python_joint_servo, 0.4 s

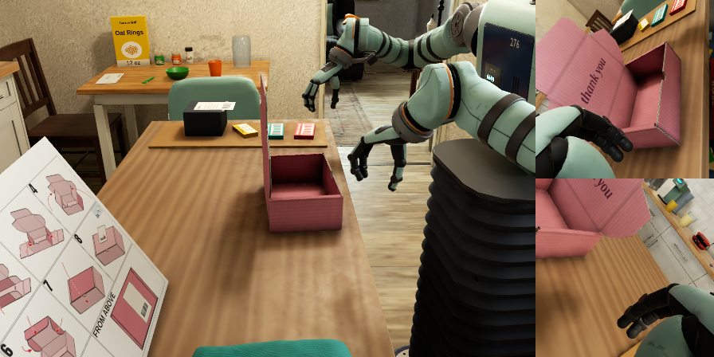R joints 10 65 2 134 87 -89 50, 399 -293 988, 3 2 -100, 94 35 3, 49, tips 13 8 104, 18 70 105, 3 70 105. L joints 31 73 -20 135 96 -76 35, 387 199 1009, 4 -4 -100, -68 74 -5, 44, tips 13 -11 104, 18 -68 105, 3 -68 105. Torso joints 271. Base. Camera 608 932 1363, -5 -90 -42, -100 6 -2
right.servo_j([0.180, 1.140, 0.028, 2.334, 1.517, -1.561, 0.873])
right.gripper.move(0.049)
right.move_thumb(0.013, 0.008, 0.104)
right.move_index(0.018, 0.070, 0.105)
right.move_middle(0.003, 0.070, 0.105)
left.servo_j([0.540, 1.266, -0.347, 2.358, 1.667, -1.326, 0.605])
left.gripper.move(0.044)
left.move_thumb(0.013, -0.011, 0.104)
left.move_index(0.018, -0.068, 0.105)
left.move_middle(0.003, -0.068, 0.105)
torso.move(0.271)
base.move(0.000, 0.000, 0.000)

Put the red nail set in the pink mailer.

right.servo_j([0.068, 1.165, 0.107, 2.288, 1.410, -1.577, 1.046])
right.gripper.move(0.060)
right.move_thumb(0.013, 0.003, 0.104)
right.move_index(0.018, 0.076, 0.105)
right.move_middle(0.003, 0.076, 0.105)
left.servo_j([0.541, 1.268, -0.346, 2.358, 1.669, -1.327, 0.606])
left.move_thumb(0.012, -0.011, 0.104)
left.move_middle(0.003, -0.067, 0.105)
